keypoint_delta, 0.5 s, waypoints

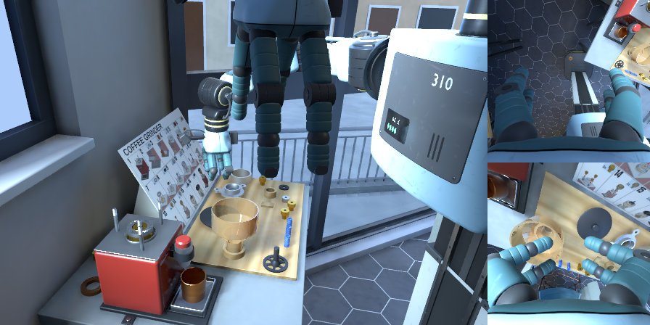R -59 413 807, 0 100 0, -26 0 97, 37, tips 19 -27 111, 19 27 111, -19 27 111, -19 -27 111. L 28 99 293, 0 100 0, -17 0 99, 112, tips 19 66 131, 19 -66 131, -19 -66 131, -19 66 131. Base. Camera 605, 1 42 91, 100 -3 0

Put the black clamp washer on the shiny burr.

R616575656491500494513500506t500500500i500500500m500500500r500500500 L500500500500500500500500500 B500500500
